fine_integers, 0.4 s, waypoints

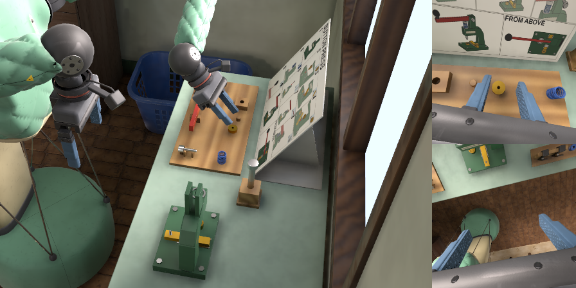R 504 -465 372, 0 0 -100, 0 -100 0, 110. L 727 -22 77, 66 -12 -74, -17 -99 0, 42. Base. Camera 870 -1139 1122, -11 69 -72, 98 19 3
50410,-46462,37185,-31398,-11,19,11000,72669,-2160,7670,28624,-2450,10973,4209,0,0,0

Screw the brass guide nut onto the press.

50459,-46529,37118,-31409,-11,26,11000,73496,-1843,2836,28578,-2473,11105,4209,3,1,6
